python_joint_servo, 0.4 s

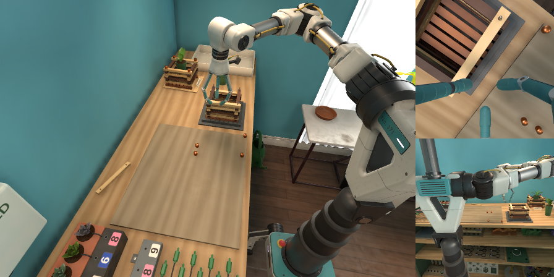R joints 120 71 -113 120 97 -91 -44, 489 -388 154, 1 -5 -100, -2 100 -5, 38, tips 0 -26 199, 21 13 199, -22 13 200. Torso joints 355. Base. Camera 461 407 721, 5 -70 -71, -99 -10 3
arm.servo_j([2.102, 1.248, -1.975, 2.097, 1.685, -1.589, -0.772])
arm.gripper.move(0.038)
arm.move_thumb(0.000, -0.026, 0.199)
arm.move_index(0.021, 0.013, 0.199)
arm.move_middle(-0.022, 0.013, 0.200)
torso.move(0.355)
base.move(0.000, 0.000, 0.000)

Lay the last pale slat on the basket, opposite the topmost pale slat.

arm.servo_j([2.021, 0.954, -1.936, 1.925, 1.716, -1.502, -0.928])
arm.gripper.move(0.039)
arm.move_index(0.022, 0.013, 0.200)
torso.move(0.356)
